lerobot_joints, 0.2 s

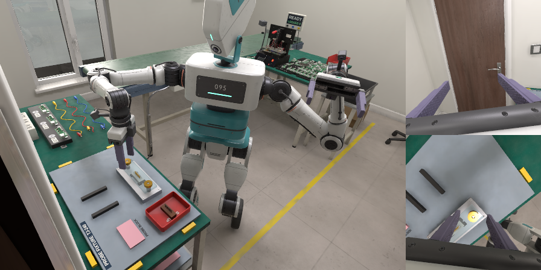R joints 86 60 -77 109 -89 100 133, 433 -294 79, 0 0 -100, -100 -9 0, 70. L joints 19 54 59 144 -96 90 22, 371 363 405, 98 -20 -7, -19 -98 2, 128. Torso joints 267. Base. Camera 1069 112 716, -80 -15 -58, -23 97 7
{"right_j1.pos": 86.2, "right_j2.pos": 60.3, "right_j3.pos": -76.8, "right_j4.pos": 108.5, "right_j5.pos": -88.6, "right_j6.pos": 99.9, "right_j7.pos": 132.9, "right_grip.pos": 55, "left_j1.pos": 19.2, "left_j2.pos": 54.2, "left_j3.pos": 59.5, "left_j4.pos": 143.8, "left_j5.pos": -96.4, "left_j6.pos": 90.2, "left_j7.pos": 21.6, "left_grip.pos": 100, "t1.pos": 267.2, "forward.pos": 0.0, "left.pos": 0.0, "turn_left.pos": 0.0}

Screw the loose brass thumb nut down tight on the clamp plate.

{"right_j1.pos": 89.2, "right_j2.pos": 60.4, "right_j3.pos": -74.7, "right_j4.pos": 109.4, "right_j5.pos": -86.7, "right_j6.pos": 103.0, "right_j7.pos": 132.4, "right_grip.pos": 55, "left_j1.pos": 19.2, "left_j2.pos": 54.2, "left_j3.pos": 59.5, "left_j4.pos": 143.8, "left_j5.pos": -96.4, "left_j6.pos": 90.2, "left_j7.pos": 21.6, "left_grip.pos": 100, "t1.pos": 267.2, "forward.pos": 0.0, "left.pos": 0.0, "turn_left.pos": 0.0}
